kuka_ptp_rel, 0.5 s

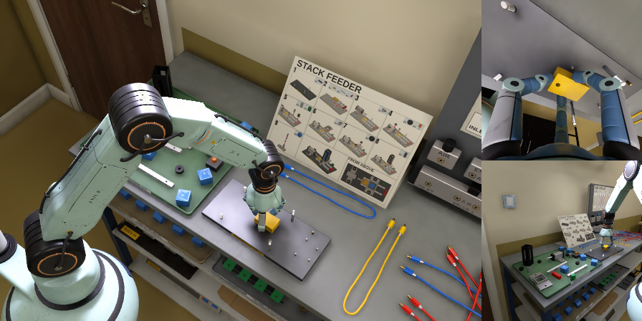R joints 34 31 104 3 40 56, 405 -281 954, 0 -2 -100, -4 -100 2, 36, tips 0 -23 145, 24 13 146, -24 13 146. Torso joints 310. Base. Camera -181 -621 2104, 49 35 -80, 57 -82 -1

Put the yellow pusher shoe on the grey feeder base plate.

PTP_REL {A1 -0.99, A2 0.72, A3 1.16, A4 -2.03, A5 -2.37, A6 2.85}
GRIP(21.2)
SET_index({index_x 0.9, index_y 1.5, index_z 0.0})
SET_middle({middle_x 0.1, middle_y 0.3, middle_z -1.0})
